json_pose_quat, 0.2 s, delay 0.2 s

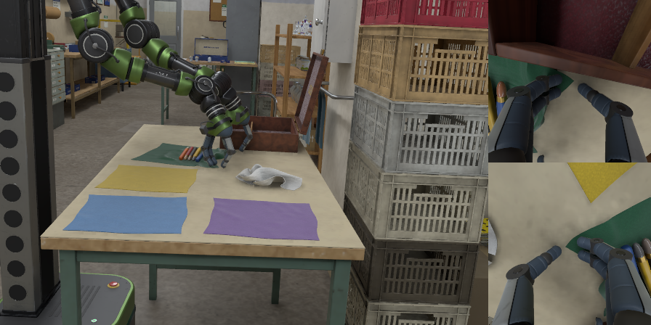R 573 -163 869, 0 0 -100, -86 52 0, 24, tips 0 -21 145, 12 20 147, -12 20 147. L 622 66 869, 0 0 -100, 99 11 0, 24, tips 0 21 145, 12 -20 147, -12 -20 147. Base. Camera 666 -1804 1286, -1 97 -25, 100 2 5
{"right": {"position": [0.573, -0.163, 0.869], "rotation": [0.001, -0.491, 0.871, -0.002], "gripper": 0.024, "thumb": [0.000, -0.021, 0.145], "index": [0.012, 0.020, 0.147], "middle": [-0.012, 0.020, 0.147]}, "left": {"position": [0.622, 0.066, 0.869], "rotation": [0.002, 0.666, 0.746, 0.002], "gripper": 0.024, "thumb": [0.000, 0.021, 0.145], "index": [0.012, -0.020, 0.147], "middle": [-0.012, -0.020, 0.147]}, "base": [0.000, 0.000, 0.000]}

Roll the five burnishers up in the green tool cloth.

{"right": {"position": [0.572, -0.163, 0.866], "middle": [-0.012, 0.019, 0.146]}, "left": {"position": [0.622, 0.065, 0.868], "index": [0.012, -0.019, 0.147], "middle": [-0.012, -0.019, 0.147]}}
